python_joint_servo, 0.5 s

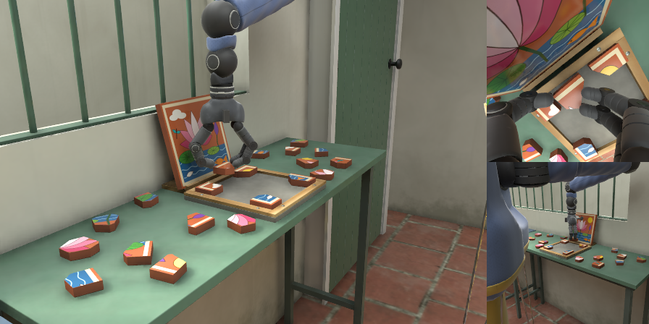R joints 98 52 -114 106 -71 -1 -46, 722 -355 863, 2 1 -100, -99 -17 -2, 43, tips 0 -35 159, 15 30 160, -15 30 160. Torso joints 716. Base. Camera 753 711 1189, -7 -96 -28, -100 8 -2
arm.servo_j([1.709, 0.908, -1.984, 1.857, -1.239, -0.017, -0.808])
arm.gripper.move(0.043)
arm.move_thumb(0.000, -0.035, 0.159)
arm.move_index(0.015, 0.030, 0.160)
arm.move_middle(-0.015, 0.030, 0.160)
torso.move(0.716)
base.move(0.000, 0.000, 0.000)

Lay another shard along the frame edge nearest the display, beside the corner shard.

arm.servo_j([1.702, 0.939, -1.984, 1.867, -1.248, -0.021, -0.762])
arm.gripper.move(0.028)
arm.move_thumb(0.000, -0.028, 0.156)
arm.move_index(0.015, 0.024, 0.158)
arm.move_middle(-0.015, 0.025, 0.158)
